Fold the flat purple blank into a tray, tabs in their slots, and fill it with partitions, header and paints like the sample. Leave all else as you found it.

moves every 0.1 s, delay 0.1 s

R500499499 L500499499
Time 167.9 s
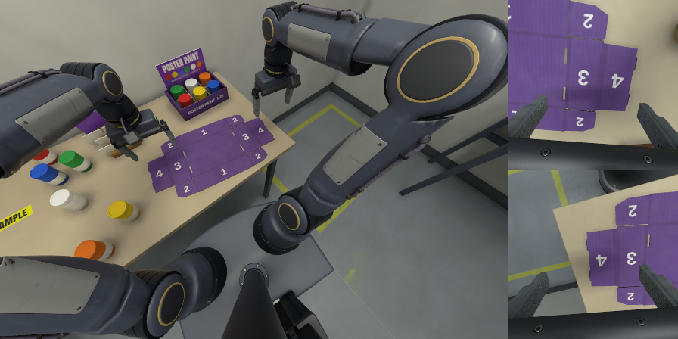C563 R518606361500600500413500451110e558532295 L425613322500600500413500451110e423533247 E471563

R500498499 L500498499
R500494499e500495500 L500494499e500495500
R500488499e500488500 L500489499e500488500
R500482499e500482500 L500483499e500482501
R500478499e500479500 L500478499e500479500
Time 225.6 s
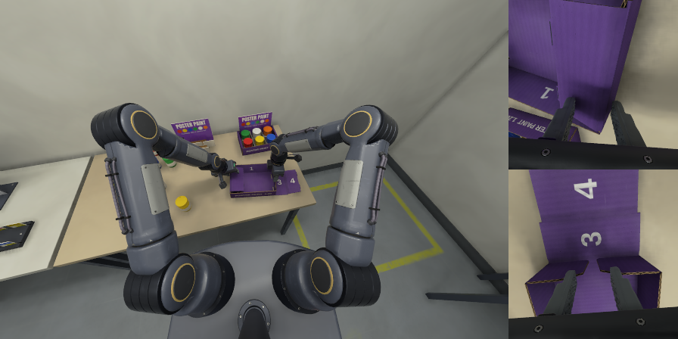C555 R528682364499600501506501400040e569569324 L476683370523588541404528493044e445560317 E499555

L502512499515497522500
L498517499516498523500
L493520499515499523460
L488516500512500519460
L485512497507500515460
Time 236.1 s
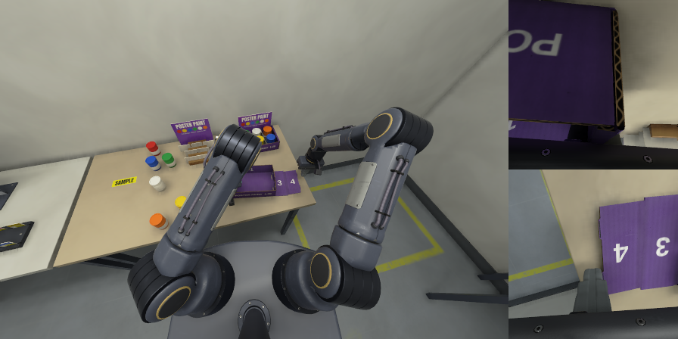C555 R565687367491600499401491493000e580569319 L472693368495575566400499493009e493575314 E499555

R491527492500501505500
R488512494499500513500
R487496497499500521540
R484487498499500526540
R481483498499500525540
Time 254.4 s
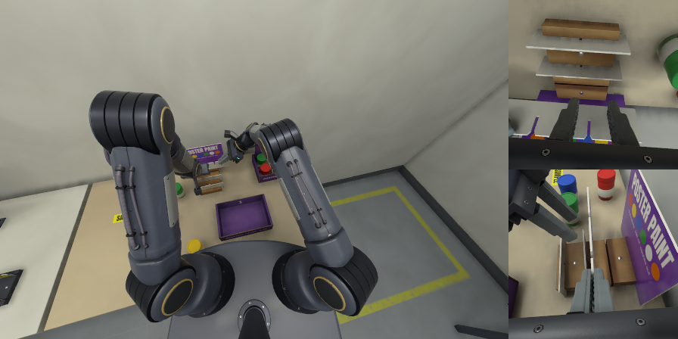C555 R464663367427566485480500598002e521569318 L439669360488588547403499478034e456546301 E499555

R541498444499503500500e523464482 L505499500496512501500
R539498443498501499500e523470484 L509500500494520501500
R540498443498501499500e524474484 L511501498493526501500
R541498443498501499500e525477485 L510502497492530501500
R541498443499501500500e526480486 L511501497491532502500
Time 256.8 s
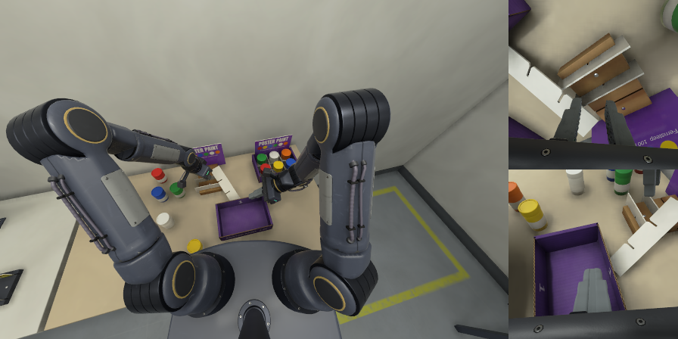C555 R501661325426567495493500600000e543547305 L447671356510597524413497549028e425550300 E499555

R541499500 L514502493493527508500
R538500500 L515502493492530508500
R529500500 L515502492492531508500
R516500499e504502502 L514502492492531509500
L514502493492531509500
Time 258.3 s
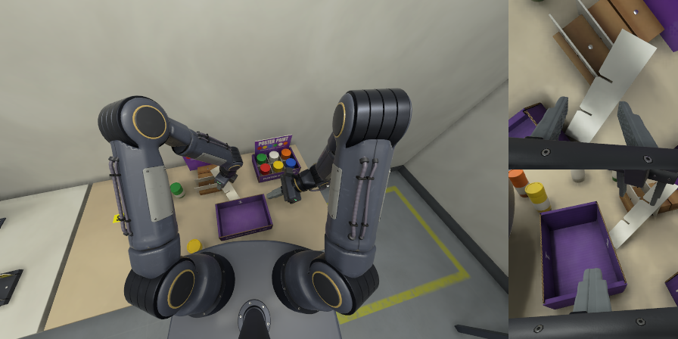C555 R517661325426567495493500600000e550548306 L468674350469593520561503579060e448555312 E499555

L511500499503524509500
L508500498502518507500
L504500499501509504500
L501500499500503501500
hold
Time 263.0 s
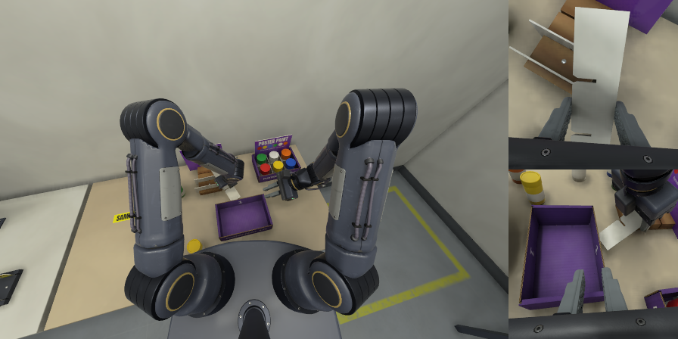C555 R511660332424565504477467592028e552547306 L466673353468590529576506565049e451554311 E499555

R483495514527486507500e502508510 L501476490492481499500
R482494514525486511500e506515518 L502488488488473499500
R483493515524486514500e508519521 L503497486485468498500
R484493513522487513500e507520521 L504499485485468498500
R486494509518490511500e505517517 L504499483485468498500
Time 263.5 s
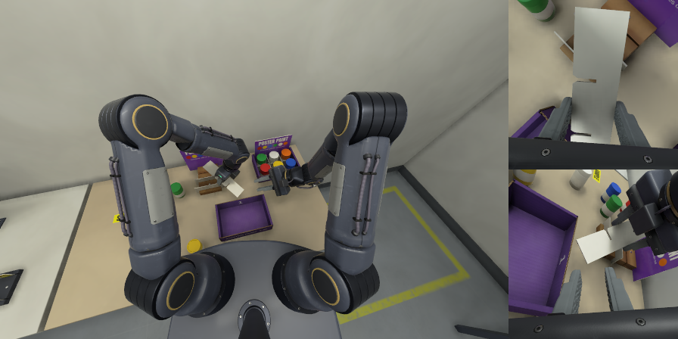C555 R503658339413549509468431565028e554554314 L467666348464593499545518587049e448555312 E499555

R490495506514493508500 L506497483486468497500
R495497503508496505500 L507498484487467494500
R498498500503498502500 L507498486489468491500
L508499488490468489500
L509498489490469489500
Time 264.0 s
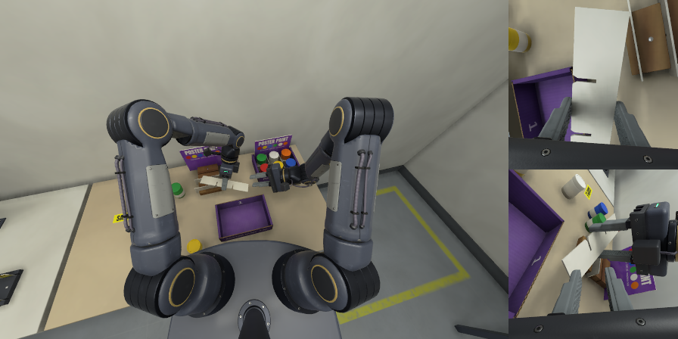C555 R499656341408538508470418549028e555558317 L470665341486591462495538592049e441561316 E499555

L509498490491469489500
L509497491491470489500
L507497492493474491500
L505498495495481493500
L503498497497490496500
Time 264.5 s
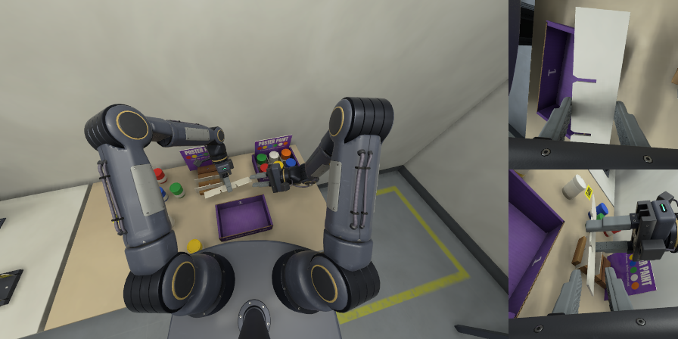C555 R500656341408538508470418549028e555558317 L475664337525584451460555573049e429563315 E499555

hold
hold
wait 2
L500500498
hold
L500500499
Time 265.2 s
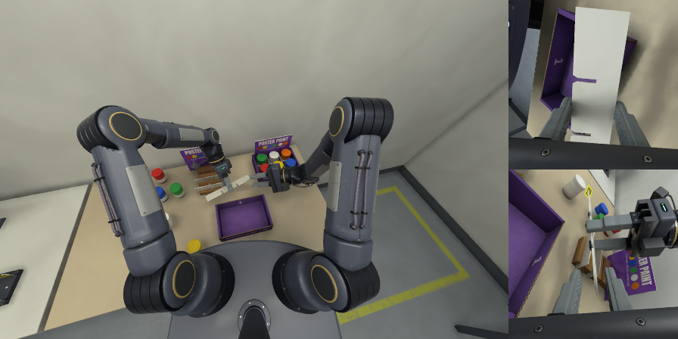C555 R499656341408538508470418549028e555558317 L475664336530582451457557570049e428563315 E499555

hold
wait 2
R491504500 L500500499500500500490
R481508501
R476510502
R478508502
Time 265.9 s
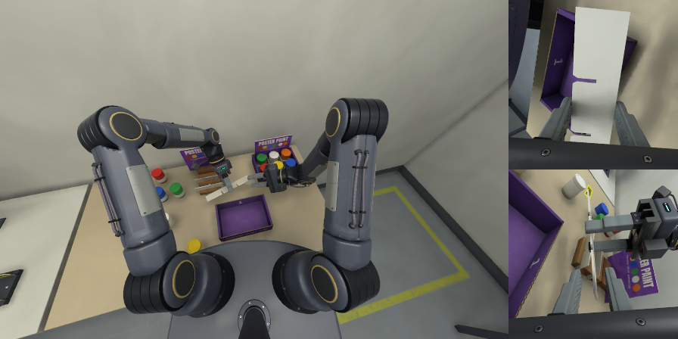C555 R494659342408538508470418549028e552561319 L475665336530582451457557570049e428564315 E499555

R486505500
R493502499
hold
L500499499
R500500499500500500472
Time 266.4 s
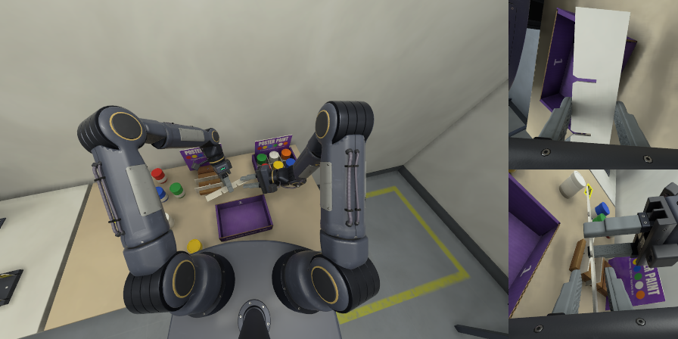C555 R489661342408538508470418549028e550562320 L475665336530582451457557570049e428564315 E499555

hold
hold
hold
hold
R501499499
hold
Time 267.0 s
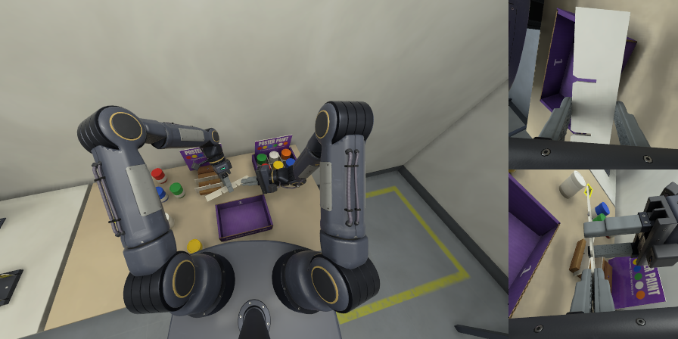C555 R489661342408538508470418549002e550562320 L475664336530582451457557570049e428564315 E499555

hold
L500500499500500500517
hold
hold
L500499499
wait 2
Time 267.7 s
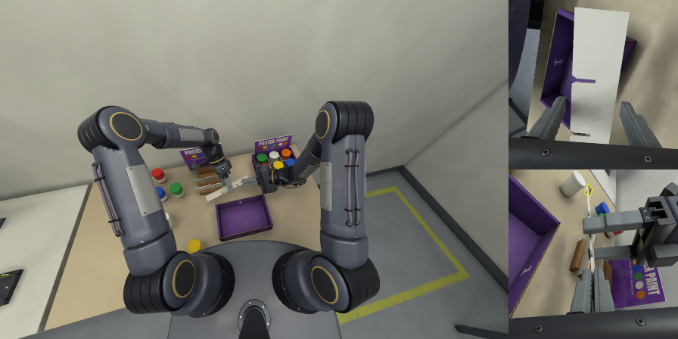C555 R489661342408538508470418549002e550562320 L475665336530582451457558570066e428564315 E499555

L498494502
L495485508
L493472511
L493459512
L495456508
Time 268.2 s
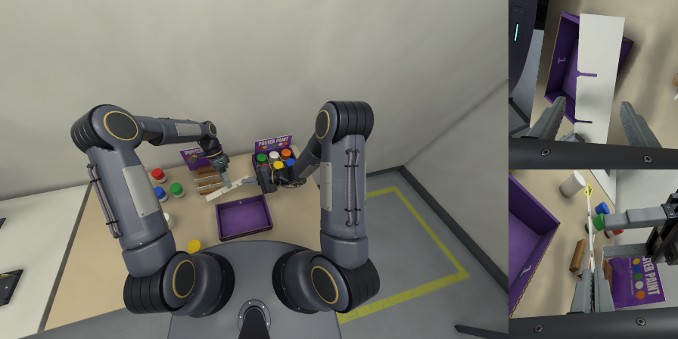C555 R489661342408538508470418549002e550562320 L472651341530582451457557570066e427560312 E499555

L498461504
L500475499
L501487499
L500496499
hold
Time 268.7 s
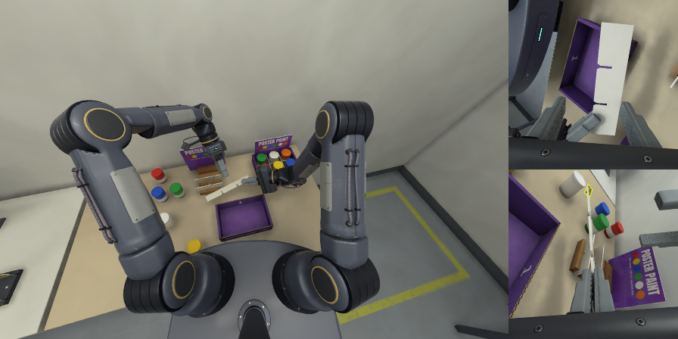C555 R489661342408538508470418549002e550562320 L472643342530582451457558570066e427556308 E499555

hold
R503500494496503497500 L494510502505503503462
R507500489490506494500 L486522507511506506500
R511501481484510490500 L476535511518510509500
R514501476480513488500e494476477 L470543515523512511500
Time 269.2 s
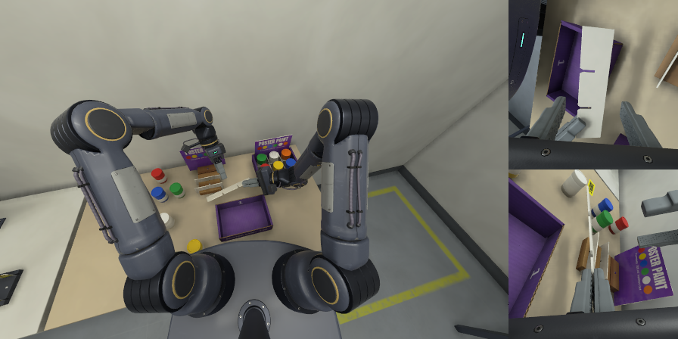C555 R492661338412547510469428562002e550557316 L467651344520590461460544580058e428556307 E499555

R515501474478515487500 L468546517526513511500
R516501473477515487500 L469544518526513510500
R516500472475514491500 L475536515522511508500
R515499471473514496500 L482526511517508506500
R515498472472515498500 L491514505510504503500
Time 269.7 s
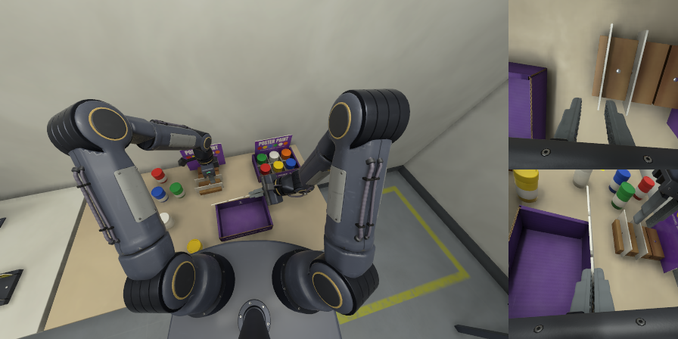C555 R500661325424565506479467592002e550547305 L453672353500600497474503597028e429555307 E499555

R514498473474514499500 L497504501
R510498478480511499500
R507499484486508499500 L500499499500500500500
R504499491492504500500
R502500496496502500500
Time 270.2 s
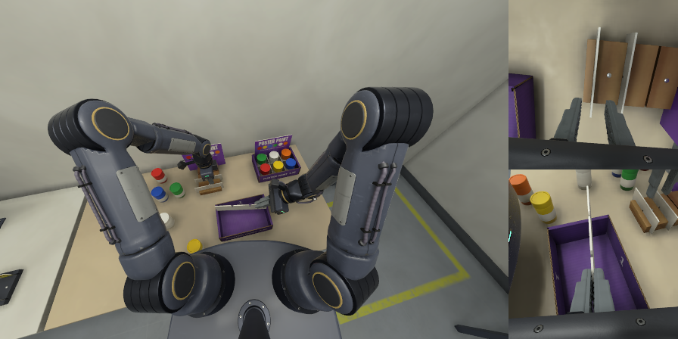C555 R505661315426567498496498600002e552544302 L452673353500600500475500597028e429555307 E499555

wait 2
R500499499
hold
R500501499e495502503 L500501499
R501513498 L500508499
R501526498500499501500 L500517499
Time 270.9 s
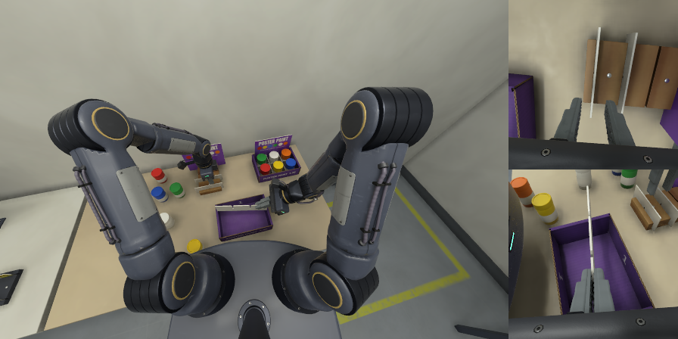C555 R505662315426567498497500600002e551546304 L452674353500600500475500597028e429555308 E499555

R501536500500497501500 L499524500
R501538502500493501500 L499526500
R500537504500488500500 L499526499500501500500
R499532506500485500500 L500521499
R499526505500488500500 L500514499500500500500
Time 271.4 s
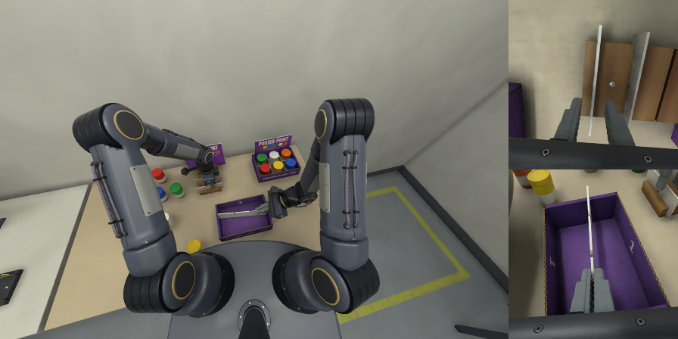C555 R505680316426566488484500599002e546564322 L451686353500600500476500597028e431563315 E499555

R500520502500493500500e490521513 L500506499
R501512500
hold
L501499498500500500472
hold
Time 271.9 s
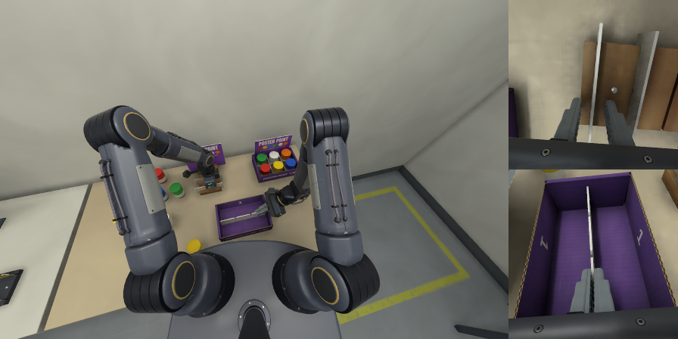C555 R505687317427566481475500597002e543570325 L451689353500600500476500597028e431564316 E499555

hold
hold
hold
hold
hold
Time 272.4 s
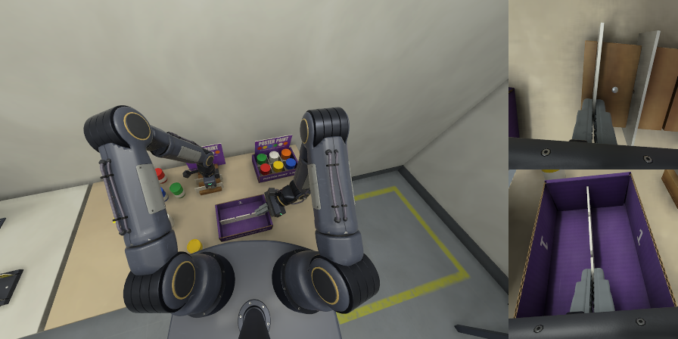C555 R505687317427566481475500597002e543570325 L451689353500600500476500597002e431564316 E499555

hold
L500486499
L500472499
L503458497500497500500
L505454492500492500500
L506459480500482500500
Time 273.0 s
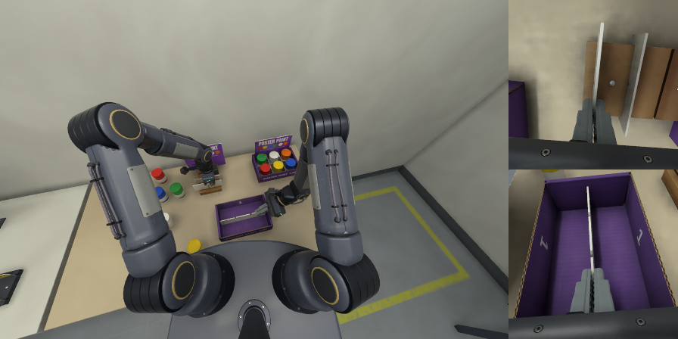C555 R505687317427566481475500597002e544570325 L452677352500600500473500596002e430555308 E499555

L505472467500474500500
L503484458500469500500
L500492456500467500500
L499495453499465500500
L499496453499465500500
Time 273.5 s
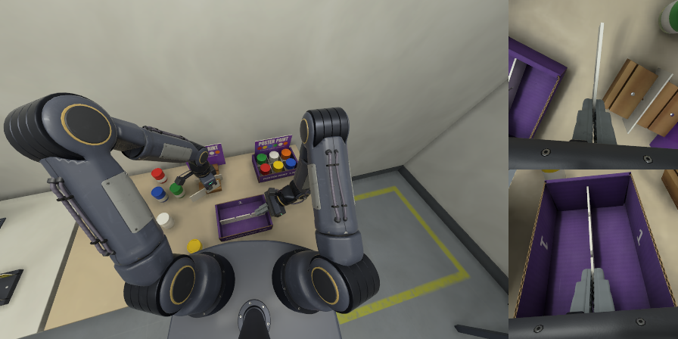C555 R505687317427566481475500597002e543570325 L453666334500600500430500571002e433542292 E499555

L501496455500466500500
L505497459500466500500
L518500468500465500500
L533504480499466500500
L547509495499469500500
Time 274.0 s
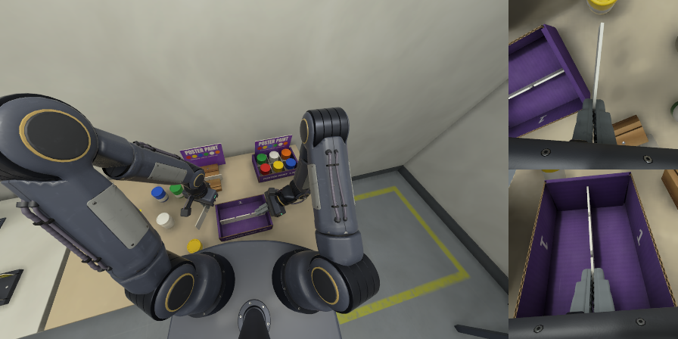C555 R505687318428566481475500597002e544570326 L460665314500600500401500512002e442537285 E499555

L555511506500472500500
L549510510500478500500
L537507508500484500500
L519504504500491499500
L508501501
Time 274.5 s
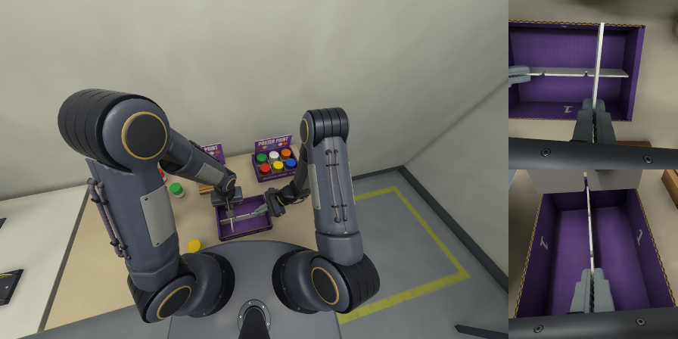C555 R505687317427566481475500597002e543570325 L480670317499600499402499478002e461540292 E499555

hold
hold
hold
L499511498501499500500
L498523498
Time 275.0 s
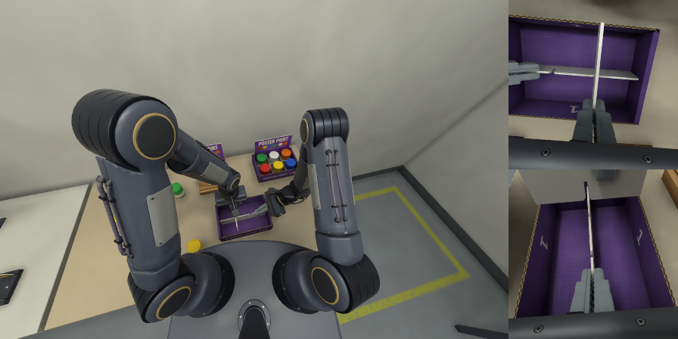C555 R505687317427566481475500597002e543570325 L481670318500600500403500476002e462541293 E499555

L498527498
L499525499
L499524499
L500522499
R500500499 L500520499
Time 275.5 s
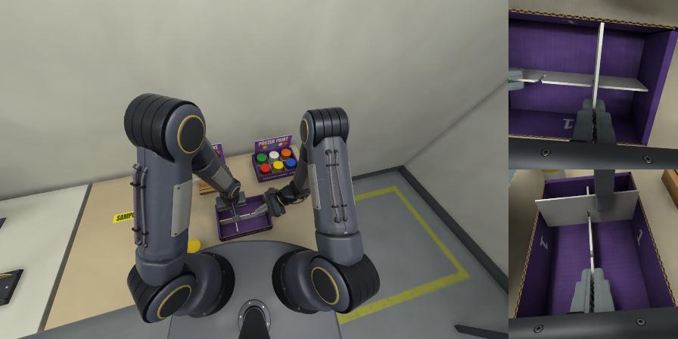C555 R505687317427566481475500597002e543570325 L480684317500600500403500476002e470550303 E499555

L500517499
L500510499
L500503499
hold
hold
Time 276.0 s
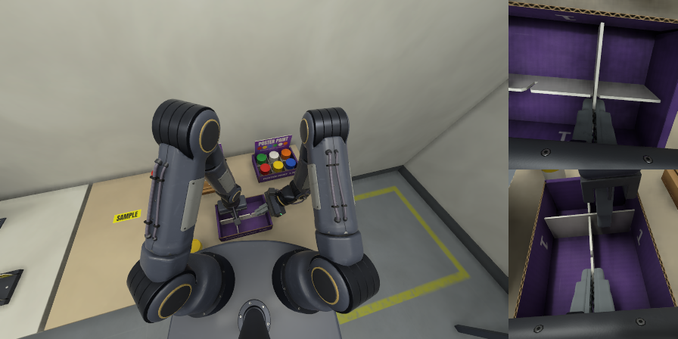C555 R505687317427566481475500597002e543570325 L480689317500600500403500476002e473554307 E499555

R500500498 L500500498
R500500497500500500522 L500501497500500500526
hold
R500500498
hold
hold
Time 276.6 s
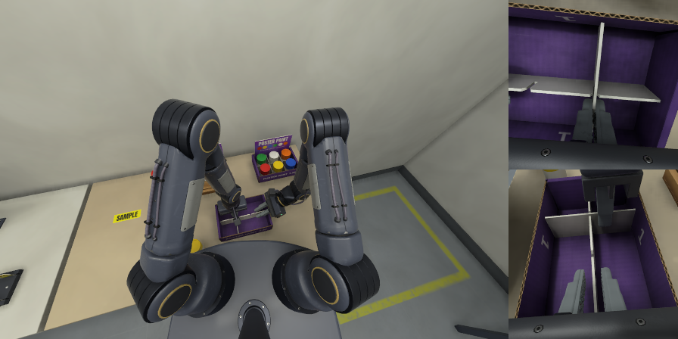C555 R505687317427566481475500597024e543570325 L480690317500600500403500476014e473554306 E499555

hold
hold
hold
R501497499 L500497499
R504486500 L500485499
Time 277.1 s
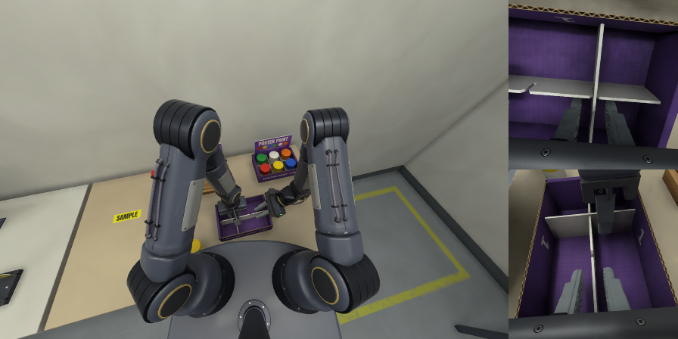C555 R505686317427566481475500597024e544570325 L480689316500600500403500476028e473553306 E499555

R510475501 L499472500501501500500
R526470502 L494467508501508500500e469477482
R543474502 L488471518500517500500e459484490
R556485502 L481481530500527500500
R560496501500500500500e528501500 L477491535500533501500
